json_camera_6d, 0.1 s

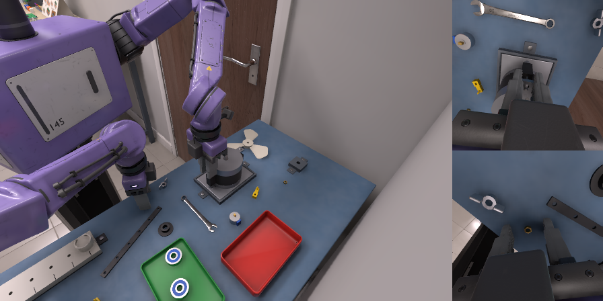R -224 129 636, -1 73 68, 24 66 -71, 46. L -47 52 615, -1 74 68, -69 -49 52, 18. Base. Camera 544, 1 -73 -68
{"right": {"position": [-0.224, 0.129, 0.636], "rotation": [0.972, -0.151, 0.182, 0.236, 0.662, -0.711], "gripper": 0.046}, "left": {"position": [-0.047, 0.052, 0.615], "rotation": [-0.720, 0.463, -0.517, -0.693, -0.495, 0.524], "gripper": 0.018}, "base": [0.000, 0.000, 0.000]}

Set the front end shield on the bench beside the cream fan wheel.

{"right": {"position": [-0.224, 0.128, 0.635], "rotation": [0.972, -0.150, 0.183, 0.236, 0.662, -0.711], "gripper": 0.046}, "left": {"position": [-0.047, 0.029, 0.594], "rotation": [-0.719, 0.463, -0.517, -0.695, -0.494, 0.523], "gripper": 0.000}, "base": [0.000, 0.000, 0.000]}
